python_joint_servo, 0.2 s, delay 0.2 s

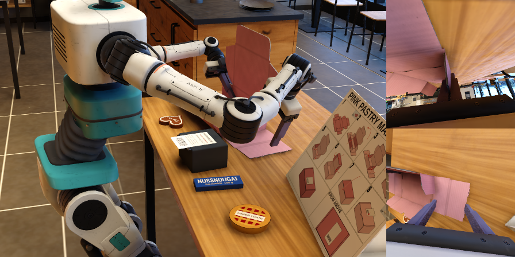R joints 61 53 -57 94 94 -85 36, 488 -213 871, 1 43 -90, -1 -90 -43, 89. L joints 49 23 -22 50 90 -92 94, 575 142 837, -1 -85 -53, 100 -1 -1, 3. Torso joints 323. Base. Camera -294 -1344 1511, 39 82 -43, 91 -42 1
right.servo_j([1.066, 0.919, -0.999, 1.636, 1.642, -1.475, 0.625])
right.gripper.move(0.089)
left.servo_j([0.847, 0.400, -0.381, 0.870, 1.565, -1.609, 1.634])
left.gripper.move(0.003)
torso.move(0.323)
base.move(0.000, 0.000, 0.000)

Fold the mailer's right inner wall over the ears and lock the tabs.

right.servo_j([1.024, 0.926, -1.022, 1.600, 1.647, -1.415, 0.564])
right.gripper.move(0.100)
left.servo_j([0.855, 0.395, -0.379, 0.846, 1.568, -1.615, 1.634])
left.gripper.move(0.000)
